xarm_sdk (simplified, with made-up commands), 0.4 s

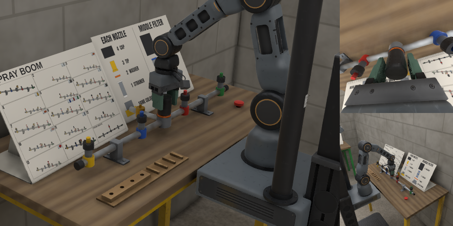R 413 36 108, -1 0 -100, 16 99 -1, 51. Base. Camera -529 1365 798, 52 -75 -41, -81 -59 5
arm.set_servo_cartesian([413.0, 35.5, 108.0, -179.7, -0.4, 170.9])
arm.set_gripper_position(459)
base.move(0.0, 0.0, 0.0)

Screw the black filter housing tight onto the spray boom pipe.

arm.set_servo_cartesian([413.1, 35.6, 107.9, -179.7, -0.4, 170.9])
arm.set_gripper_position(113)
base.move(0.1, 0.0, 0.0)
